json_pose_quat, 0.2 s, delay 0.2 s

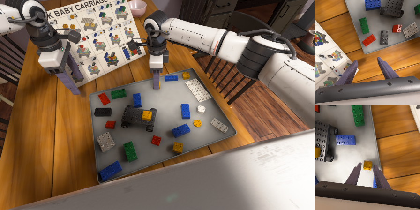R 572 -122 797, 0 0 -100, 96 -27 0, 44. L 583 196 862, 0 0 -100, -100 9 0, 74. Base. Head -14 57. Camera 138 -17 1290, 53 -13 -84, -24 -97 0
{"right": {"position": [0.572, -0.122, 0.797], "rotation": [0.002, -0.796, -0.606, 0.000], "gripper": 0.044}, "left": {"position": [0.583, 0.196, 0.862], "rotation": [0.001, 0.673, -0.740, 0.000], "gripper": 0.074}, "base": [0.000, 0.000, 0.000], "head": [-0.245, 0.994]}

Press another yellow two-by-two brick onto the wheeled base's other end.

{"right": {"position": [0.572, -0.121, 0.783], "rotation": [0.002, -0.798, -0.603, 0.000]}}
